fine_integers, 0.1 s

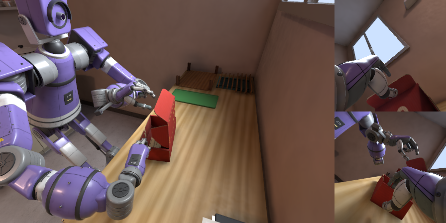R 517 -122 887, -12 63 -77, -16 75 64, 50, tips 15 14 125, 24 79 125, 6 79 125, -10 40 66. L 518 -16 1069, 91 14 -40, -40 -6 -92, 27, tips 15 -18 124, 15 -75 124, 6 -45 76, -10 -40 66. Base. Camera 756 -445 1372, -30 75 -59, 93 36 -2
51735,-12198,88653,2994,-28842,-10460,5006,1471,1439,12462,2391,7947,12529,627,7944,12508,-999,4022,6564,51777,-1563,106863,-15925,13727,-8923,2653,1489,-1828,12449,1496,-7494,12425,615,-4468,7581,-991,-4039,6605,0,0,0

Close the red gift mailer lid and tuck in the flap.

51759,-12362,87497,2854,-28957,-9942,3528,1481,1426,12461,2349,7881,12524,533,5929,12011,-1000,4022,6554,53283,-1060,109087,-17248,16121,-7668,2684,1501,-1763,12448,1478,-7552,12514,610,-4416,7515,-972,-4013,6588,-4,1,0
